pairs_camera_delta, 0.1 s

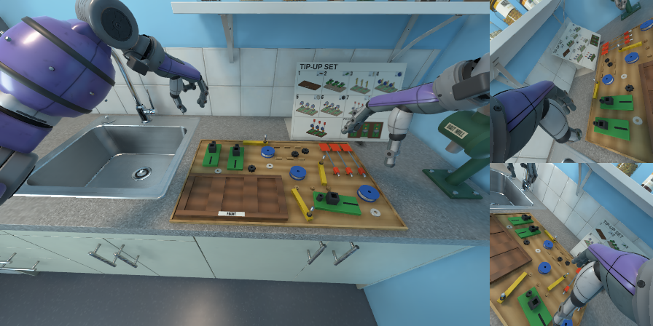R 264 -43 355, 0 72 70, -27 -67 69, 96, tips 15 -12 123, 21 106 124, 4 106 125, -13 107 122. L -152 -168 469, -8 55 83, -78 49 -40, 38, tips 15 -20 124, 24 -73 126, 6 -74 125, -10 -40 66. Base. Head 2 44. Camera 423, 0 -72 -69

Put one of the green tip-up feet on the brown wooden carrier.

R: position x=+0 y=+0 z=+0 thumb thumb_x=+0 thumb_y=+0 thumb_z=+0 index index_x=+0 index_y=+0 index_z=+0 middle middle_x=+0 middle_y=+0 middle_z=+0 ring ring_x=+0 ring_y=+0 ring_z=+0 | L: position x=+12 y=+24 z=+44 rotation rx=+2.5 ry=+7.6 rz=+10.8 grip=-9 thumb thumb_x=+0 thumb_y=-8 thumb_z=-1 index index_x=-1 index_y=+5 index_z=-1 middle middle_x=+0 middle_y=+6 middle_z=-1 ring ring_x=+0 ring_y=+0 ring_z=-1 | base forward=+0 left=+0 turn_left=+0.0
